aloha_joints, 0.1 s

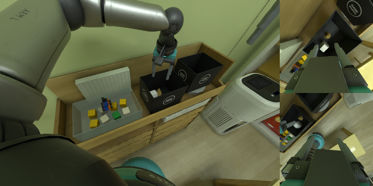R joints 127 36 -109 75 -62 101 -143, 450 -191 383, 0 0 -100, 0 -100 0, 80. L joints 102 29 -106 94 93 -76 67, 461 72 175, 13 0 -99, 6 -100 0, 57. Torso joints 137. Camera 81 28 500, 58 23 -78, 37 -93 0
[1.776, 0.498, -1.847, 1.633, 1.622, -1.330, 1.175, 0.71, 2.224, 0.624, -1.905, 1.307, -1.086, 1.771, -2.497, 1.00, 0.137]

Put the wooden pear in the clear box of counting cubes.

[1.717, 0.437, -1.870, 1.559, 1.578, -1.273, 1.128, 0.71, 2.224, 0.623, -1.905, 1.306, -1.085, 1.772, -2.497, 1.00, 0.136]
